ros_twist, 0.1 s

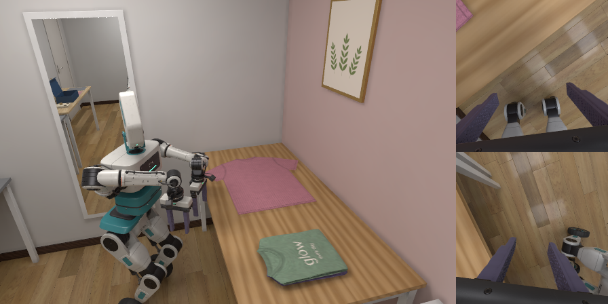R 452 -328 198, 0 0 -100, -100 0 0, 60. L 439 -43 116, 0 0 -100, 0 -100 0, 128. Base. Camera 947 -1245 1050, -25 87 -43, 96 26 -3

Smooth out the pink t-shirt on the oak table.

right_twist: {linear: {x: 0.000, y: 0.000, z: 0.000}, angular: {x: 0.00, y: 0.00, z: 0.00}}
right_gripper: {position: 0.060}
left_twist: {linear: {x: 0.000, y: 0.000, z: 0.000}, angular: {x: 0.00, y: 0.00, z: 0.00}}
left_gripper: {position: 0.128}
cmd_vel: {linear: {x: 0.000, y: 0.000}, angular: {z: 0.57}}
